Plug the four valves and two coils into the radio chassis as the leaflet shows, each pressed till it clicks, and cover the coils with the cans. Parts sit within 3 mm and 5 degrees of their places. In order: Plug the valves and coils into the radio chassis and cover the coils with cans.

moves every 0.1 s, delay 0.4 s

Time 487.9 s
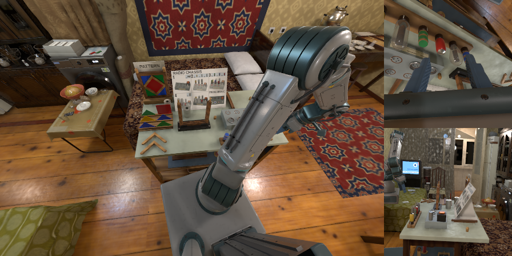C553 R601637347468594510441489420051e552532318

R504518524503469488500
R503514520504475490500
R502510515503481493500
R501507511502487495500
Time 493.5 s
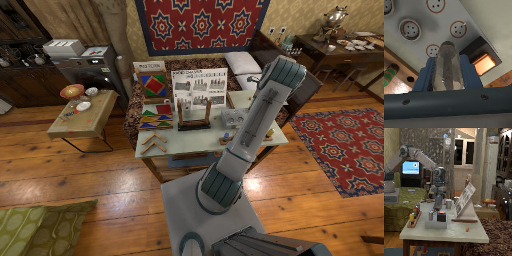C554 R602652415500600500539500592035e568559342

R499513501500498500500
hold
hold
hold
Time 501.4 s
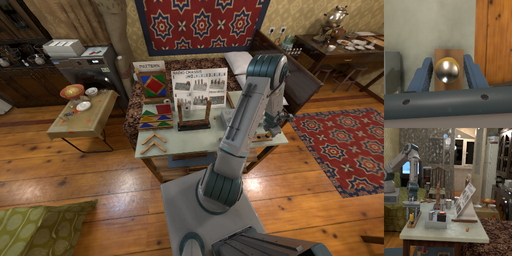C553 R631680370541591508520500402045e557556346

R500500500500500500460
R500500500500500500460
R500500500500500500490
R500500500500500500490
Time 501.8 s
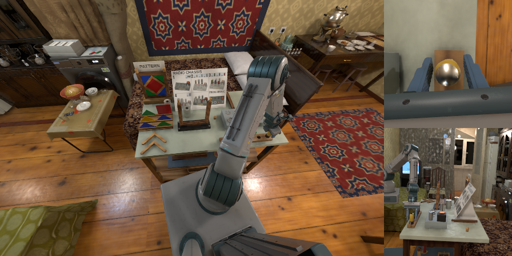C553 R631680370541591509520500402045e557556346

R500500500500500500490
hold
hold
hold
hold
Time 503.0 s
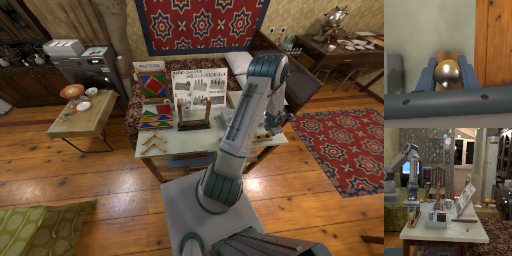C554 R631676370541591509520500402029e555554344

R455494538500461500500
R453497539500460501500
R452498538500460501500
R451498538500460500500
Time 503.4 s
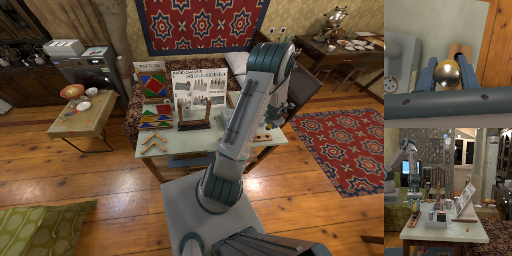C553 R623663377539590518542500409029e551543336

R450498537500459500500
R450499537500459501500
R451498536501459501500
R451498535501460501500
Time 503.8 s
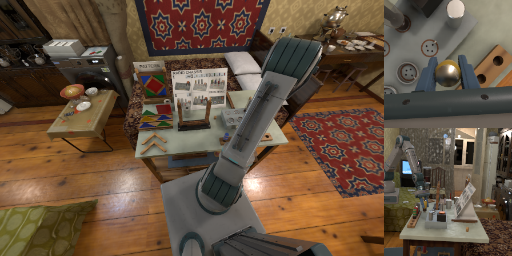C553 R604661392523591535584499445029e557539327

R453499533501462501500
R459501528500467501500
R468505522500473500500
R480512513500483500500
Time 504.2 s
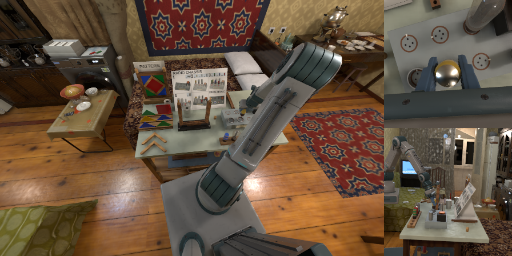C553 R581660409497591542600499508029e569544325

R490518506
R497513502500498501500
hold
R500500500500500500500
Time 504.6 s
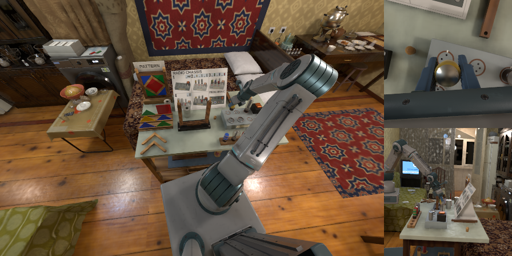C554 R567660418481591538589500546029e574551329

hold
R500501500
R501503499
R501505498500500499500
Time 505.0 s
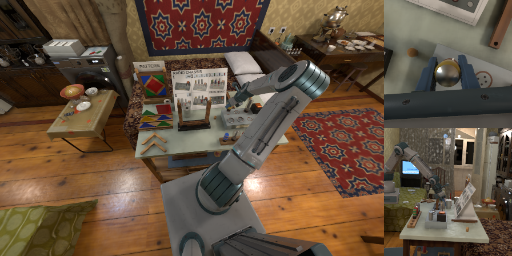C553 R564665420477590536585500553029e576555332

R501506498
R501505499
R500506500
R500506500
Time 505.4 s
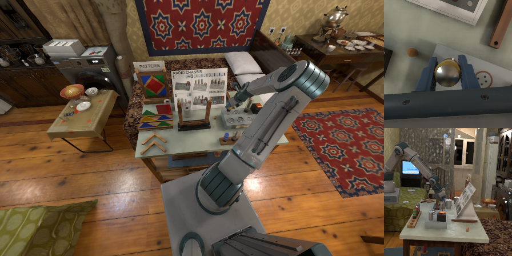C553 R564666420478590536585500552029e576556332

R500506500
R501505500
hold
hold
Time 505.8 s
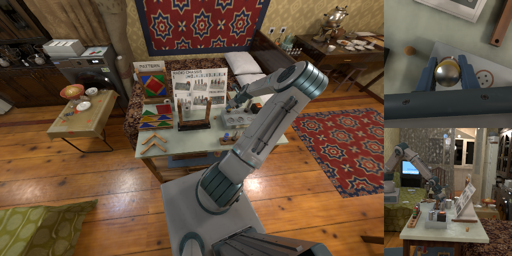C553 R564669420478591536585500552029e576557333

R500507500
R500511500
R500512500
R501513500
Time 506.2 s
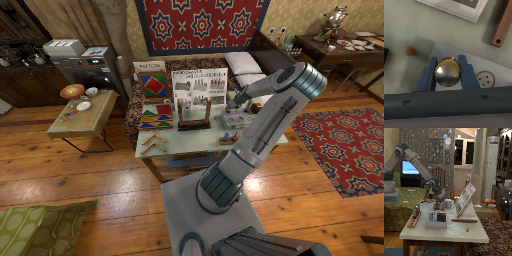C553 R564669420478591536585500552029e577557333

R501515500
R501515500
hold
hold
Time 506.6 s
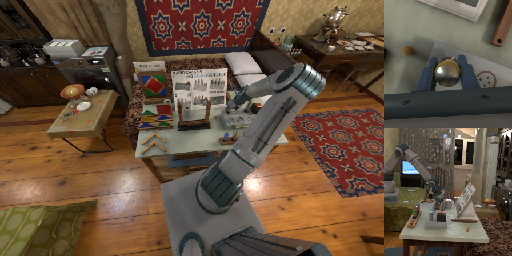C553 R564671420478590537585499552029e577558334

R501510499
R501506499
R500503499
R500500499
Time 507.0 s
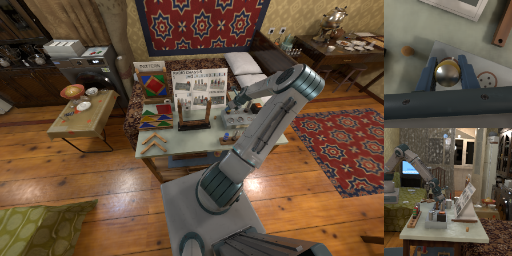C553 R565672421478590537585500552029e578559335

hold
hold
R501500499500500500510
hold
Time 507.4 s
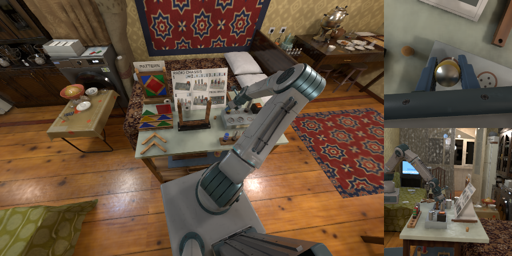C553 R564671420478590537585500552029e577559334

hold
hold
R499498500
R501491498
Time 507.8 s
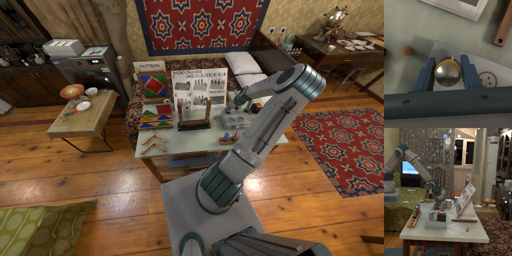C553 R565672420478590537585500553040e577559333

R502481496
R505467492
R506457488499502500500
R505460478498511499500
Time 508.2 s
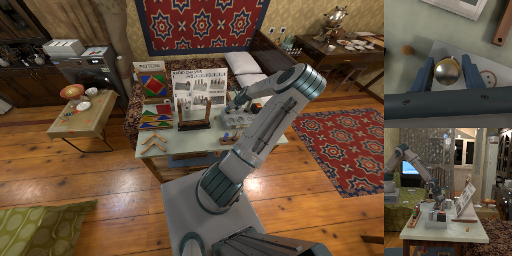C554 R564671419478590536585500553039e577558333

R502473469497521499500
R499489461497530499500
R499499456496536499523
R498503454495538500500
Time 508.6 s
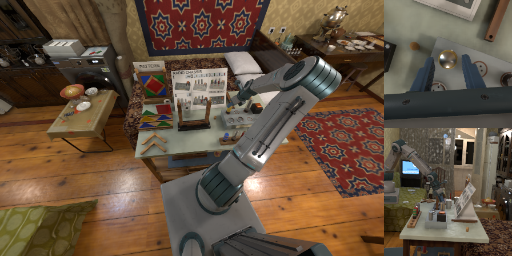C553 R566657416479591537587500550039e575551327

R497503454495538500500
R498504453495539501500
R497504453495539501500
R497504453495538502500
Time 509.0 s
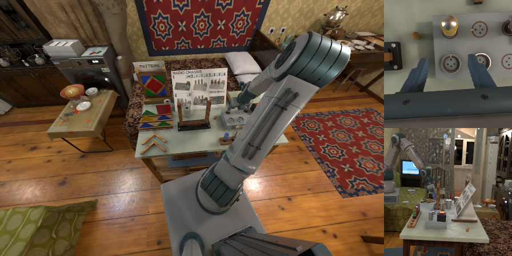C553 R566653399497593537600500508063e559535319

R496504454496537502500
R497504459496533502500
R496504466497528502500
R497503475498520502500
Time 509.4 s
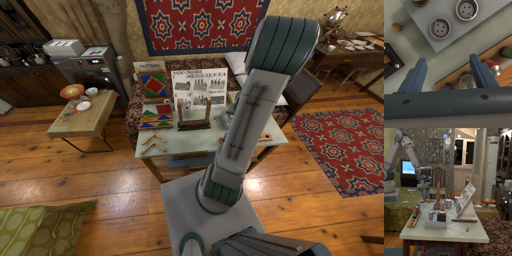C553 R565654380514595528589500455062e538528316

R499502484498513501500
R500501492499507501500
hold
hold
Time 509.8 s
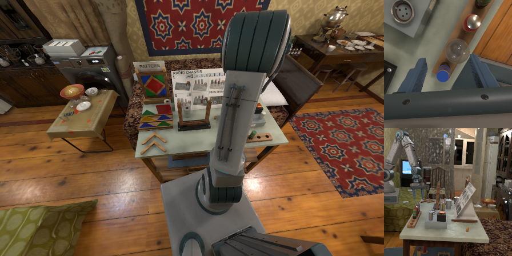C553 R564656364521596516561500421062e526525314

hold
R503508500499499499500
R506516501
R509525503
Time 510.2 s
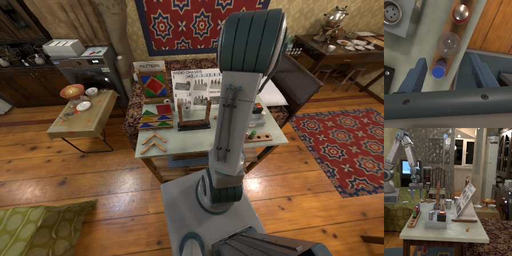C553 R564656361521597514553500415062e524525314

R510529505
R509527505
R507520504
R504511502
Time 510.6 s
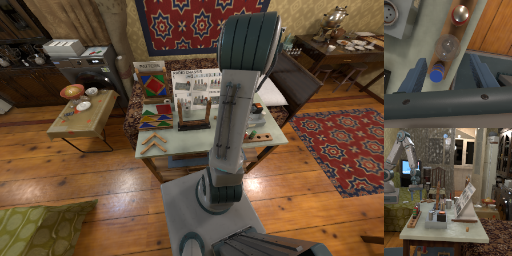C553 R566662361522597513554499416062e526528320

hold
hold
hold
R500500499500500500460
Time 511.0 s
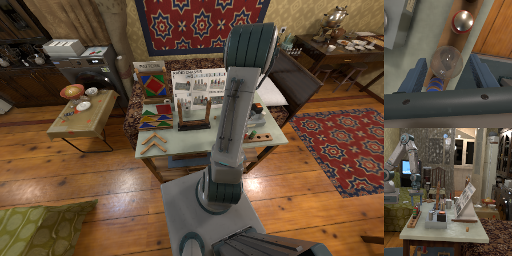C554 R569670363521597513554499416062e530533328

R500500500500500500460
R500500500500500500460
R500500500500500500490
R500500500500500500490
R500500500500500500490
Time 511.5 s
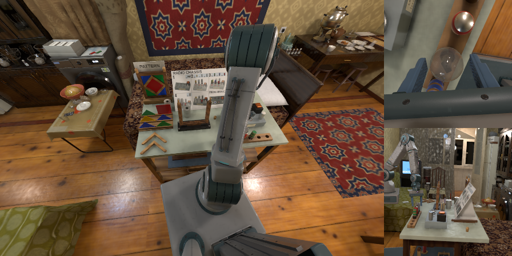C553 R569670363521597513554499416046e531533329

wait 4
R500491500
R500480500
R500467503500499500500
R502461509500496500500
R506464523500492500500
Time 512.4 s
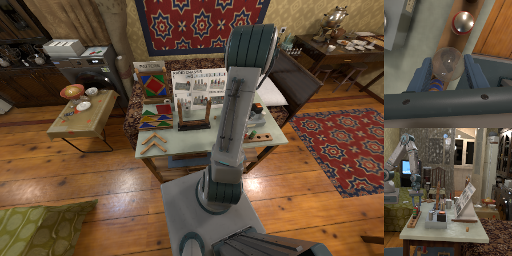C554 R569669363521597513554499416046e531533328

R510473536500487500500
R514485549500483500500
R516493556500480500500
R517497559501479500500
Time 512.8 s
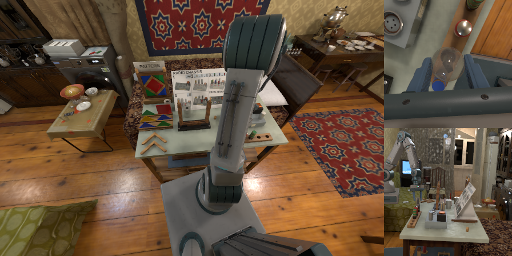C553 R570655367521597514559500419046e528527318

R517498560501479500500
R516497559501479500500
R515498558501479500500
R514501551501481500500
